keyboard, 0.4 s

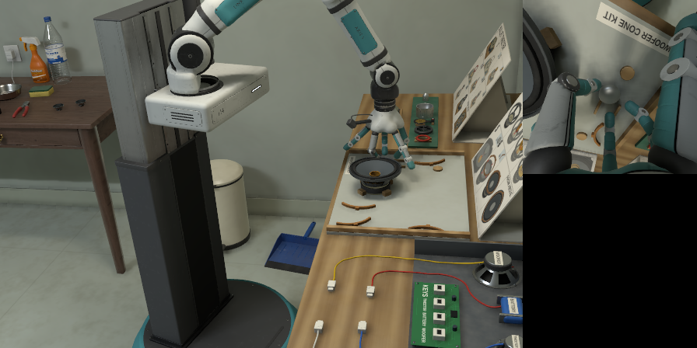R 284 821 1672, 0 100 0, 71 0 71, 52, tips 0 -34 146, 112 -37 130, 20 27 146, -20 27 146, -113 -37 129. Base. Camera 863, -4 45 89, 100 9 0

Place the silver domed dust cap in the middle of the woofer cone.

> f13 s1 x13 thumb 0 5 0 middle -2 -2 0 ring 1 -2 0
